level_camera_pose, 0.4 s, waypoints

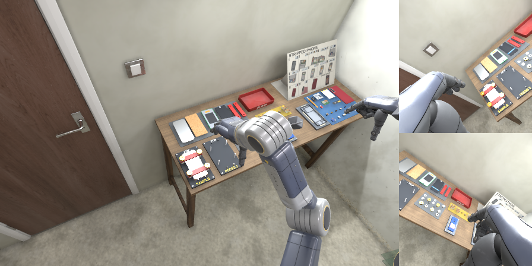R 550 561 476, 0 100 0, -35 0 94, 72, tips 15 -12 123, 15 105 124, 6 44 74, -10 40 66, -22 39 60. L 119 552 372, 0 100 0, 35 0 -94, 96, tips 15 12 123, 21 -106 124, 4 -106 125, -13 -107 122, -28 -104 102. Base. Camera 1919, 3 80 60, 100 -4 0
R638640369500600500465500594072t500500500i500500500m500500500r500500500l500500500 L530638343500600500535500406096t500500500i500500500m500500500r500500500l500500500 B500500500

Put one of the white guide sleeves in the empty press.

R638640368500600500465500594071 B516498502
